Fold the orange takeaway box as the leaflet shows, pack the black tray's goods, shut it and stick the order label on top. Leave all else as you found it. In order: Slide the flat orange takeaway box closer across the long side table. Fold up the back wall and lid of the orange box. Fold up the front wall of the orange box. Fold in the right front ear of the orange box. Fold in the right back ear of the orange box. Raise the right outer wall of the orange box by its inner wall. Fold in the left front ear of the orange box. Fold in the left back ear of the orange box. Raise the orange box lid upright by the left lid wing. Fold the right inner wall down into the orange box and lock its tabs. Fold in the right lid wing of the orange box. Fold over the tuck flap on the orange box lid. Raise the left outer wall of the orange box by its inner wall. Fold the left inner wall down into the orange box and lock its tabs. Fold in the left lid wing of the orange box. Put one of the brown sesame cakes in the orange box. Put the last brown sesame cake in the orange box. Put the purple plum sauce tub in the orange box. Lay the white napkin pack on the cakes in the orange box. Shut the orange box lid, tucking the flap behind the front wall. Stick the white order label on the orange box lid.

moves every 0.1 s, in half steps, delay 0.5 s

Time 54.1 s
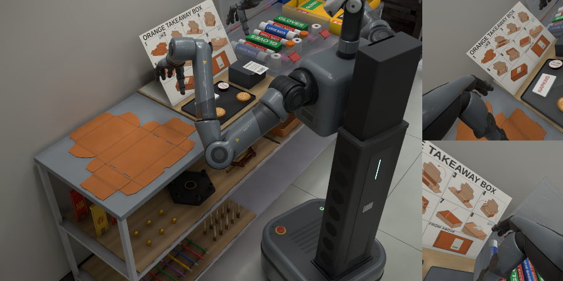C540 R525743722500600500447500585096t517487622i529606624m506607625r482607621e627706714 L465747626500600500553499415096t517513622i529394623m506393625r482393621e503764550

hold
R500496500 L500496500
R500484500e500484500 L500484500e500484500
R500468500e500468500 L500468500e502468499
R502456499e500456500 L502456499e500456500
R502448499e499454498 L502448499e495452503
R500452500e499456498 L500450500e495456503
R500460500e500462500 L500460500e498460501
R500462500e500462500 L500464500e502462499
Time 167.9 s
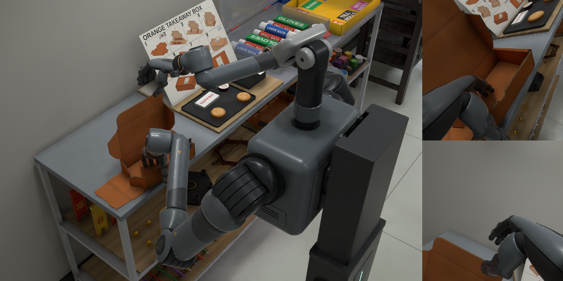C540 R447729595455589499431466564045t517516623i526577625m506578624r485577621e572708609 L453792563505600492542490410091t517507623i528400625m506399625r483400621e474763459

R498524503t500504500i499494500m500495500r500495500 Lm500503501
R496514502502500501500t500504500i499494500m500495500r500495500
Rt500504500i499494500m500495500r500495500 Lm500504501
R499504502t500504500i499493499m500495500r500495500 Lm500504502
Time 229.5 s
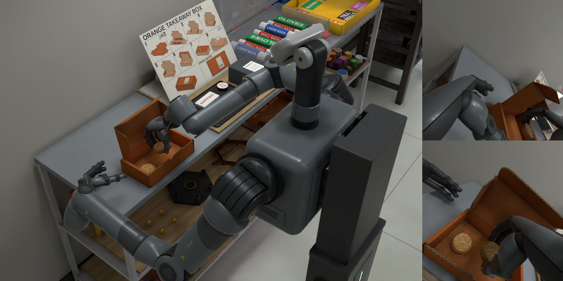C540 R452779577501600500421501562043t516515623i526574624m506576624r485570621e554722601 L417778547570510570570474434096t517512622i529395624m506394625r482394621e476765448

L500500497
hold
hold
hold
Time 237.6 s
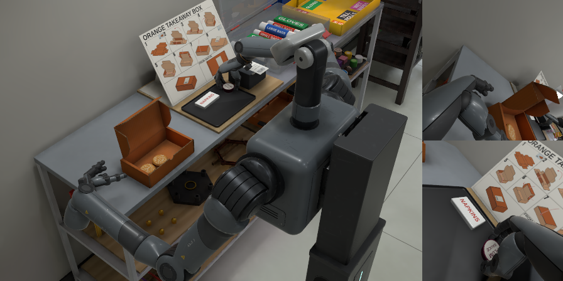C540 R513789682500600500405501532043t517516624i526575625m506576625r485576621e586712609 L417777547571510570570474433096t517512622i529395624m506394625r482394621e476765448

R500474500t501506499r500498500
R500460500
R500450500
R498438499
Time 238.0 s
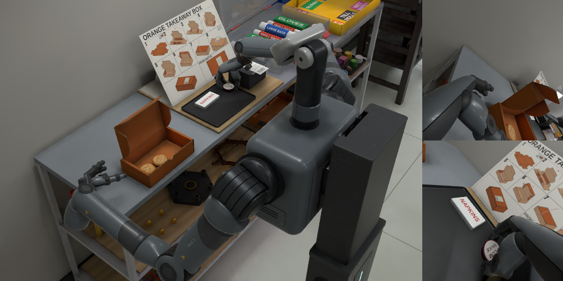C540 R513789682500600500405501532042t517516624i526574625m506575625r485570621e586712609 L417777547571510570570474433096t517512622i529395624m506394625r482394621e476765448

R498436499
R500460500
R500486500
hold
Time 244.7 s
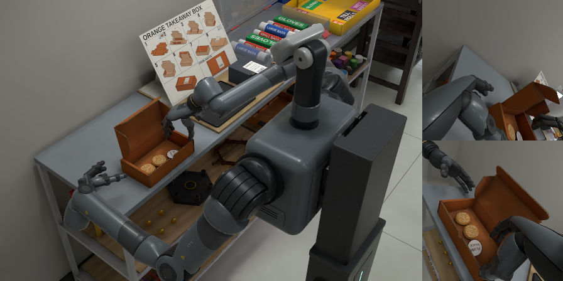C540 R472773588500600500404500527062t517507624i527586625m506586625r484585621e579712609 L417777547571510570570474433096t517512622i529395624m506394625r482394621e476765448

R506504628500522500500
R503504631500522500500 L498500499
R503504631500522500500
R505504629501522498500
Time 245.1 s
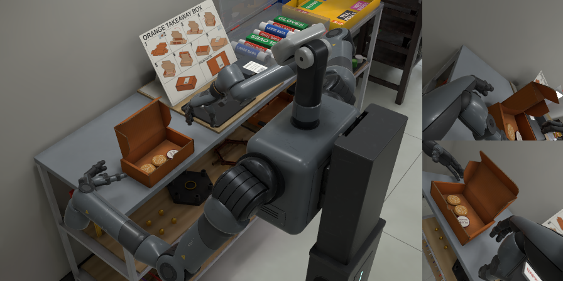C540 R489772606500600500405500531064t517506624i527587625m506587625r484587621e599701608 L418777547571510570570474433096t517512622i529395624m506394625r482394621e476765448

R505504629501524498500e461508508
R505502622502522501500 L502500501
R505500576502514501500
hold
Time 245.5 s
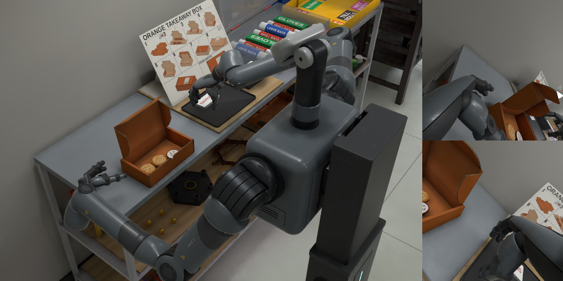C540 R491773634500600499411500546064t517506624i527587625m506587625r484587621e599700607 L417777547571510570570474433096t517512622i529395624m506394625r482394621e476765448

R500500500
R501500498503500500500
hold
hold
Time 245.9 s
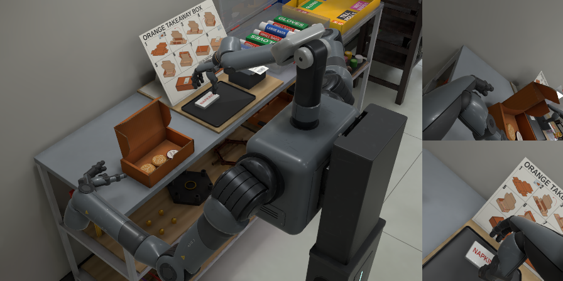C540 R492774660500600499420501559064t517506624i527587625m506587625r484587621e591702609 L417778547570510570570474434096t517512622i529395624m506394625r482394621e476765447

hold
hold
hold
hold
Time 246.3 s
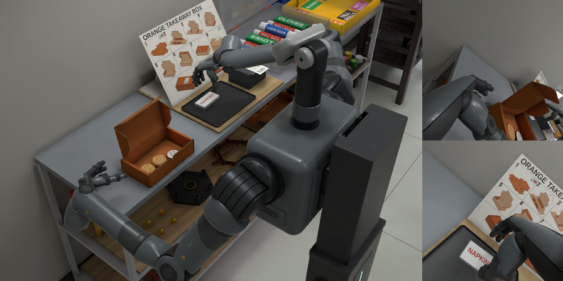C540 R492774661500600500420500560064t517506624i527587625m506587625r484587621e590703609 L417777547571510570570474433096t517512622i529395624m506394625r482394621e476765448

hold
R498528496
R495556494500502500500 L498500499
R496560495
R501544496500502500500
R508526493
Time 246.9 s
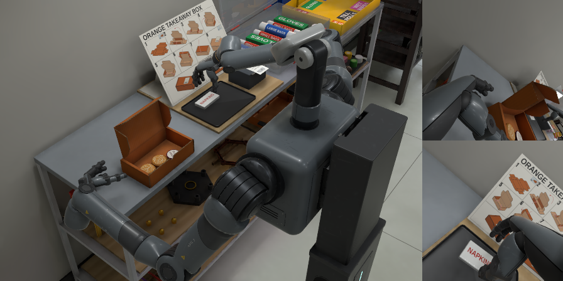C540 R492774662500600500420500560064t517506624i527587625m506587625r484587621e590703609 L417777547571510570570474433096t517512622i529395624m506394625r482394621e476765448

R513512490
R517504488
R518502486
R517500488 L502500501
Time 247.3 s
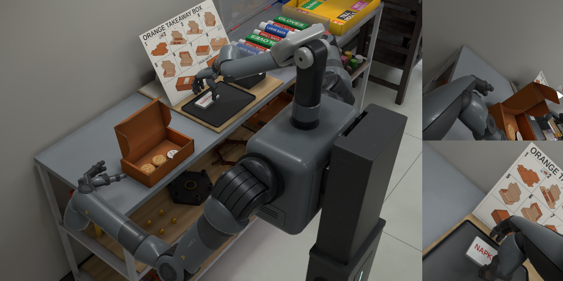C540 R491784661500600500421500561064t517506624i527587625m506587625r484587621e589708609 L417778547571510570570474433096t517512622i529395624m506394625r482394621e476765448

R514500491
R501500498
R491504506
R488512506 L498500499
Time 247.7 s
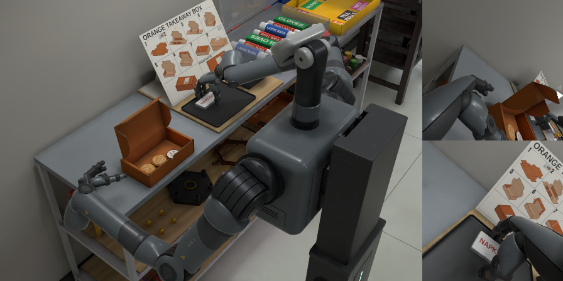C540 R494787658500600500421500561064t517506624i527587625m506587625r484587621e591709609 L417777547571510570570474433096t517512622i529395624m506394625r482394621e476765448

R491518506
R496512502
hold
R503500500
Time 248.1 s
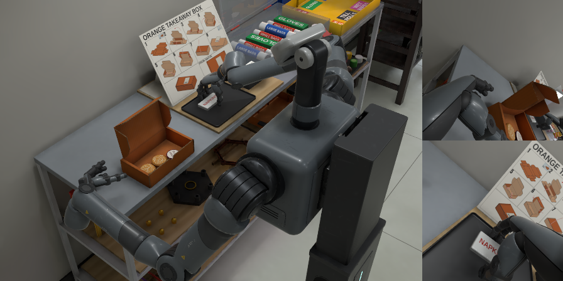C540 R496787657500600500421500561064t517506624i527587625m506587625r484587621e594708608 L418777547571510570570474433096t517512622i529395624m506394625r482394621e476765448

hold
hold
hold
hold
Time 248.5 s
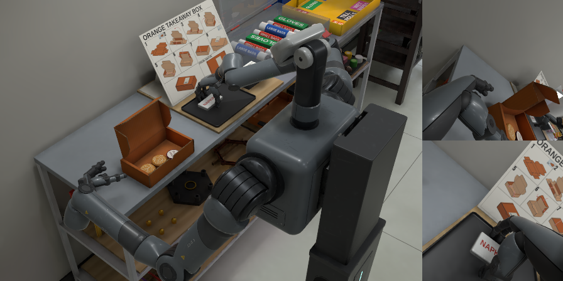C540 R494790658500600500421500561064t517506624i527587625m506587625r484587621e591710608 L417777547571510570570474433096t517512622i529395624m506394625r482394621e476765448

hold
R500498500t500505500i500496500m500496500r500497500
R500496500t500506500i500495500m500495500r500496500
Rt500506500i500495500m500495500r500495500
Rt500505500i500495500m500495500r500495500
Rt500504500i500495500m500495500r500495500
Rt500504500i500495500m500494500r500495500
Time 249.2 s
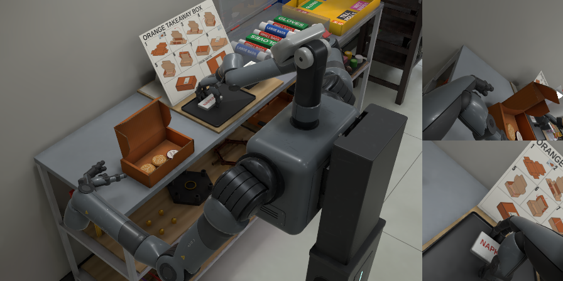C540 R494790658500600500421500561064t517506624i527587625m506587625r484587621e591710608 L417777547571510570570474433096t517512622i529395624m506394625r482394621e476765448

Rt500504500i500495500m500494500r500495500
Rt500501500i500499500m500499500r501494500
Rt500505500i500499500m500500499
Rt500507499i500498500m500500499r500499499
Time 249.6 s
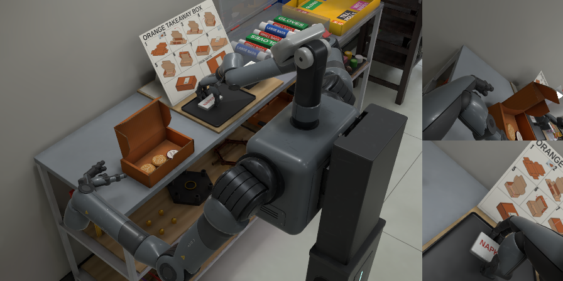C540 R494789658500600500421500561051t517513624i527580625m506580625r484581621e591710608 L417777547571510570570474433096t517512622i529395624m506394625r482394621e476765448

Rt500509499i500497499m500498499r500499499
R500498500
R500488500m500497500r500499500
R500474500
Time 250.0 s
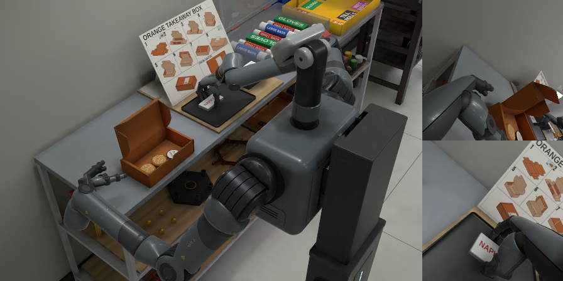C540 R494789658500600500421500561047t517513624i526577625m506577625r485576622e591710608 L417777547571510570570474433096t517512622i529395624m506394625r482394621e476765448

R500460500t500507499
R500450500
R500440500e510464500
R500436500
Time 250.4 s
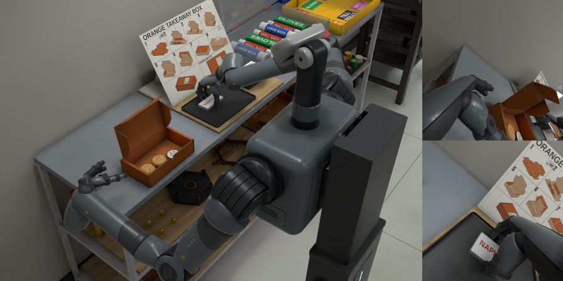C540 R494789658500600500421500561046t517515624i526577624m506577624r485576621e591710608 L417777547571510570570474433096t517512622i529395624m506394625r482394621e476765448

R500460500
R498488499
hold
R500500500
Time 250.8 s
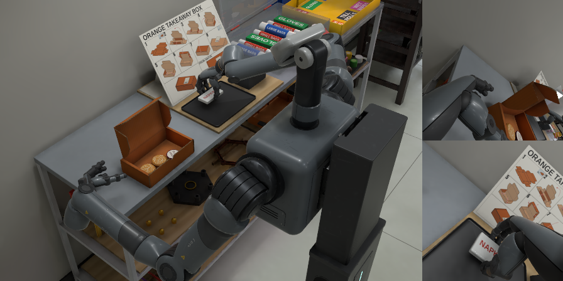C540 R494780658500600500421500561046t517515623i526577624m506577625r485577621e593706609 L417777547571510570570474433096t517512622i529395624m506394625r482394621e476765448

hold
hold
hold
hold
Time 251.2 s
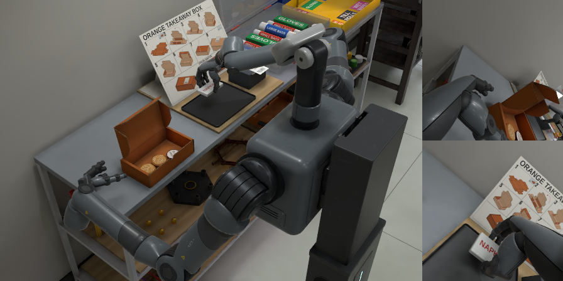C540 R494773658500600500421500561046t517515623i526577624m506577625r485577621e594702609 L417777547571510570570474433096t517512622i529395624m506394625r482394621e476765448

hold
R496500446
R490498392
R487496369
R485496371
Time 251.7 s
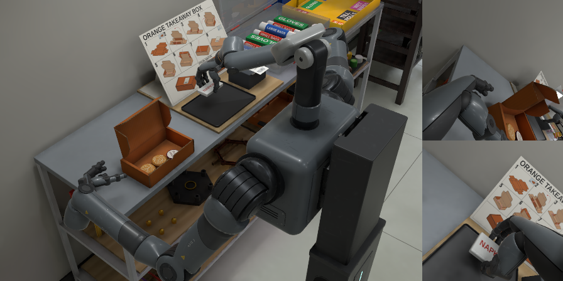C540 R494773658500600500421500561046t517515623i526577624m506577625r485577621e594701609 L417777547571510570570474433096t517512622i529395624m506394625r482394621e476765448

R485500371
R484500372e490508503
R483500374e482514504
R478498377e468524506
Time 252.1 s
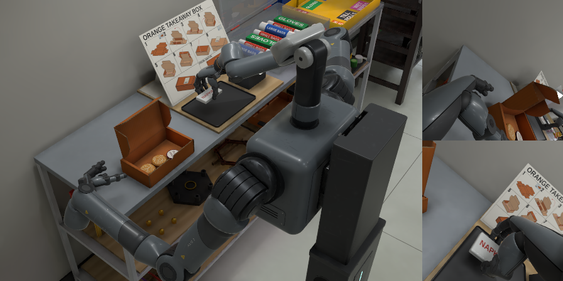C540 R493772644500600500421500561046t517515623i526577624m506577625r485577621e597701608 L417777547571510570570474433096t517512622i529395624m506394625r482394621e476765448

R460502384498502499500e441538508 L500500500
R437500394e417546507
R421500402e399546501
R415502413e395540493 L498500499
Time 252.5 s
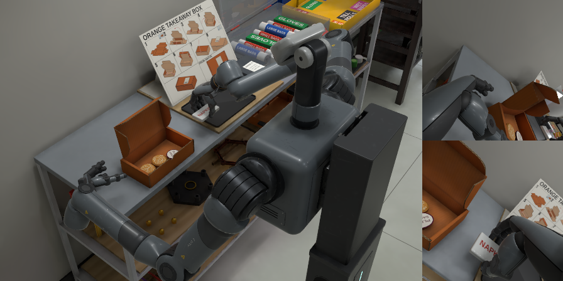C540 R490772616500600500421500562046t517515623i526577624m506577625r485577621e598702608 L417777547571510570570474433096t517512622i529395624m506394625r482394621e476765448

R415502430e397534484
R416504449e404526477
R416504459e412518473 L502500501
R418508465e419514468
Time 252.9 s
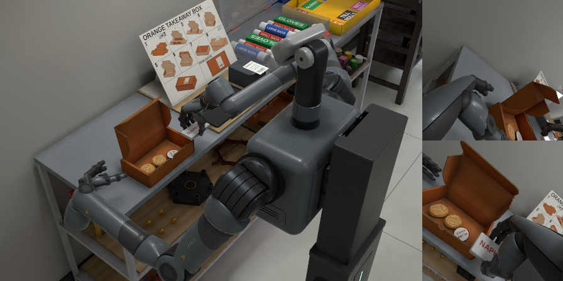C540 R479772591500600500422500562046t517515623i526577624m506577625r485577621e586710609 L417777547571510570570474433096t517512622i529395624m506394625r482394621e476765448

R431520472e436516469
R449534481e455518473
R473548492
R492556501
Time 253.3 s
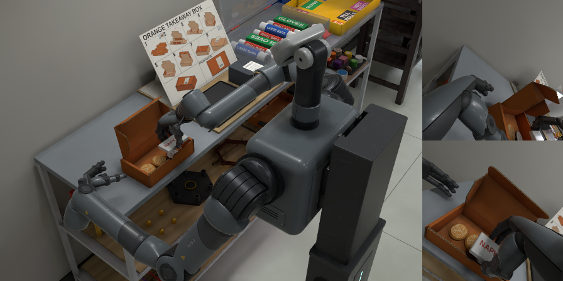C540 R461773577501600500422501562046t517515623i526577624m506577625r485577621e563718606 L417777547570510570570474434096t517512622i529395624m506394625r482394621e476765447

R499550504
R500536503
R500520500
hold
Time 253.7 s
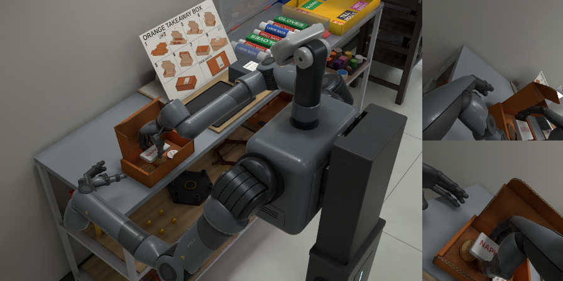C540 R447778571501600500422501562046t517515623i526577624m506577625r485577621e548721599 L417778547571510570570474433096t517512622i529395624m506394625r482394621e476765448

hold
hold
hold
hold
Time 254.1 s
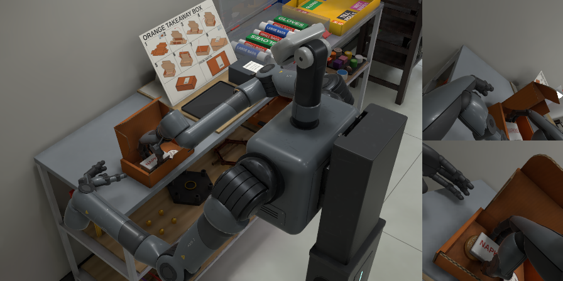C540 R446788572501600500422501562046t517515623i526577624m506577625r485577621e547726596 L417778547571510570570474433096t517512622i529395624m506394625r482394621e476765448

hold
hold
hold
hold
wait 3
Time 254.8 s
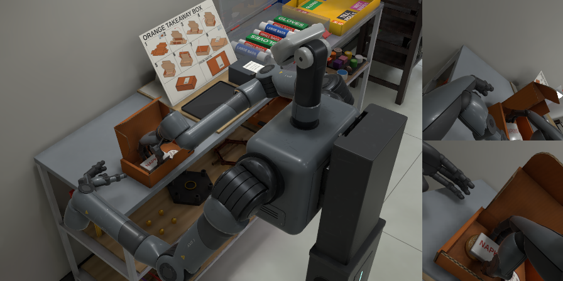C540 R446788572501600500422501562046t517515623i526577624m506577625r485577621e547726596 L417778547571510570570474433096t517512622i529395624m506394625r482394621e476765448

hold
hold
hold
hold
hold
Rt499506500m500497499
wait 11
Rt501507499i500497500
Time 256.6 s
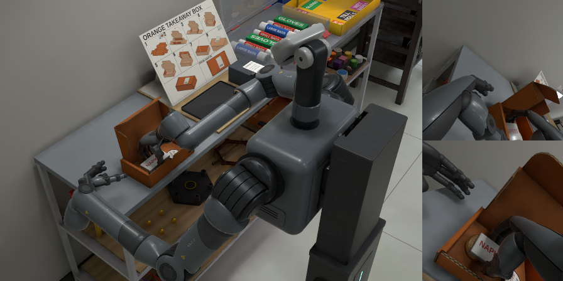C540 R446788572501600500422501562046t516514624i526577624m506577624r485577621e547726596 L417777547571510570570474433096t517512622i529395624m506394625r482394621e476765448

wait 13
R500498500t500504500i500499500m500499500r500499500 L514502521500506500500
R500494500t499500500i500499500m500499500r500499500 L528504542500510500500
R502480501t500499500i500501500m500501500r500501500 L537504551500512500500
R502466501t500498500i500502500m500502500r500502500 L539506548500510500500
R509450494498500503500t500498500i500503500m500503500r500503500e509476514 L537506543502508501500
R524442485496500505500t500497500i500503500m500503500r500504500 L533510535502508501500
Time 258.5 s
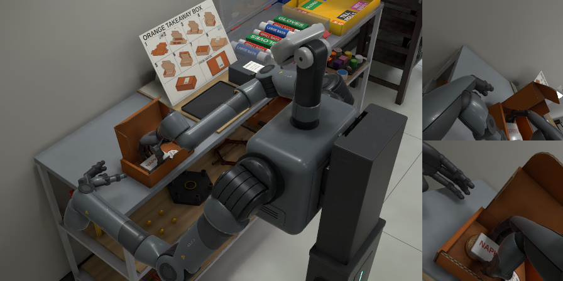C540 R446788572501600500422501562046t517515623i526577624m506577624r485577621e547726596 L417778547571510570570474433096t517512622i529395624m506394625r482394621e476765448

R551456473492500507500t500498500i500503500m500504500r500505500 L526514522504506505500
R571480463486500509500i500503500 L517518508507502508500
R569502465486500509500 L512522497510500507500
R555518471490500507500e547512511 L510520493510500507500
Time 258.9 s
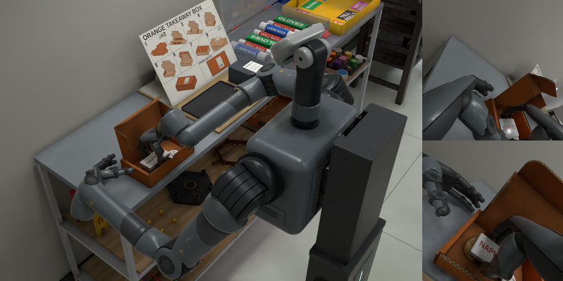C540 R447784572500600500422500562049t517513623i526578624m506578625r485578621e548725597 L425779557576510564564474428096t517512622i529395624m506394625r482394621e476765453

R533536483 L506514495
R514548491 L501508496502500501500r500501500
R505548496
R502542501 Lt496500500
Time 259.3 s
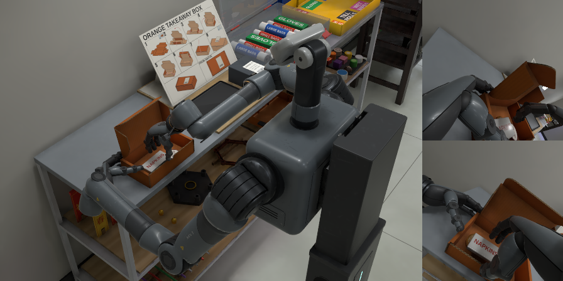C540 R456775566495600494422500562055t517510623i527582624m506582625r484583621e557723602 L430782562578510561562478425096t517512622i529395624m506394625r482394621e477765457

R500536503 Lt495500500
R499530502 Lt494500500r500501500
R500522507
R500514513 Lt493501499r500501500
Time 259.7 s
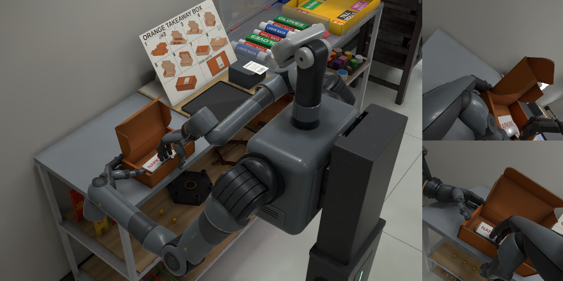C540 R464782562492599489422500562056t517510623i527583624m506583625r484583621e564727603 L431784561578510562563484424096t520512622i529395624m506394625r482394621e479766457

R500502520
R501500521 L500504500t493500499
R500500513 Lt492500499
Lt492499499
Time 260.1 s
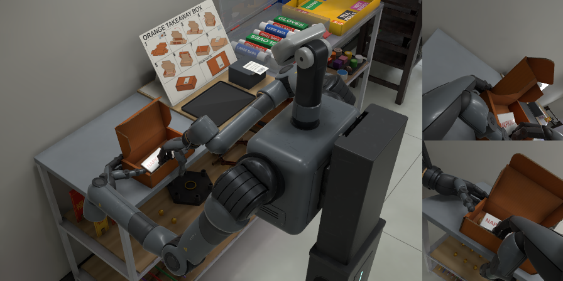C540 R464789562491599490422500562056t517510623i527583624m506582624r484583621e564731601 L432784561578510562563484424096t520511623i529395624m506394625r482393621e479766457

R499500502 L501506498
hold
Lt492498499
Lt492497500
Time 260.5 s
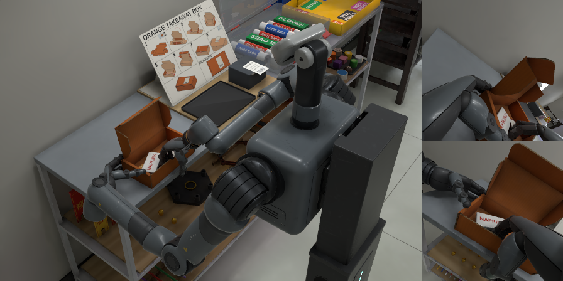C540 R465791566492599489422500562056t517510623i527583624m506583625r484583621e566730602 L431784561578510562563484424096t519513622i529395624m506394625r482394621e479766457

Lt492496500
R497502500 Lt492494501
Lt492493501
hold
hold
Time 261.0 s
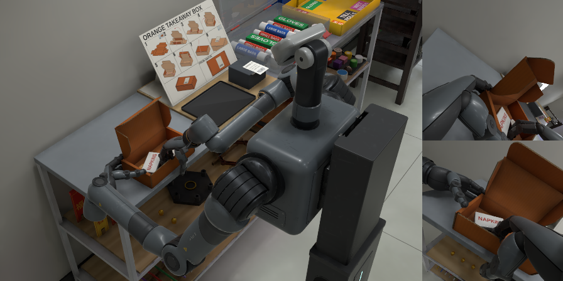C540 R465791566492599489422500562056t517510623i527583624m506583625r484583621e566730602 L432784561578510562563483424096t518513621i529395624m506394625r482394621e479766457

Lt491494500
hold
Lr500501501
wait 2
Lt491495500
